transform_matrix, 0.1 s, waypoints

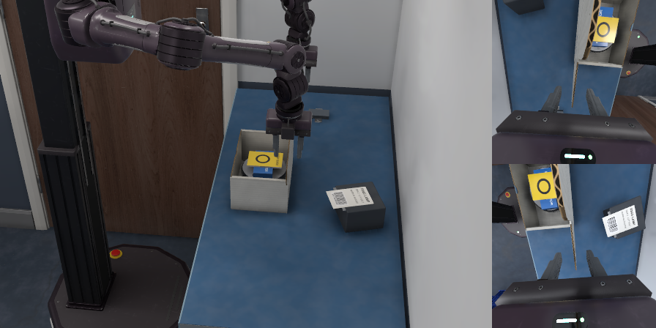R 565 -191 250, 0 8 -100, 100 0 0, 48. L 565 145 249, 0 -9 -100, -100 0 0, 48. Base. Camera 641 -1725 1351, -10 80 -60, 99 12 0
right matrix: -0.003 1.000 -0.003 0.565 0.996 0.003 0.084 -0.191 0.084 -0.003 -0.996 0.250; gripper: 0.048
left matrix: 0.005 -1.000 -0.004 0.565 -0.996 -0.004 -0.088 0.145 0.088 0.004 -0.996 0.249; gripper: 0.048
base: 0.000 0.000 0.000

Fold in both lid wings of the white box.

right matrix: -0.002 1.000 -0.003 0.564 0.996 0.002 0.093 -0.189 0.093 -0.003 -0.996 0.228
left matrix: 0.004 -1.000 0.004 0.565 -0.996 -0.005 -0.093 0.143 0.093 -0.004 -0.996 0.227
base: 0.001 0.000 0.000
